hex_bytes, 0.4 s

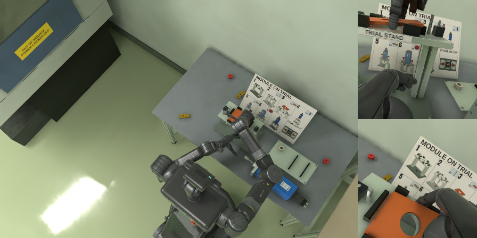R 188 1800 706, -10 99 7, 63 1 78, 87, tips 15 -4 125, 24 100 126, 6 97 125, -10 43 56, -22 41 51. L 171 1931 584, 74 62 -25, -43 16 -89, 96, tips 15 12 123, 21 -106 124, 4 -106 125, -13 -107 122, -28 -104 102. Base. Camera 2026, -10 92 37, 99 10 0

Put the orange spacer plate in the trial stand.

8008008008008008000007F477A7E18028497E27FE8977FA8027E18207FC7F3833800800800800800800000800800800800800800800800800800800800800800800800800800
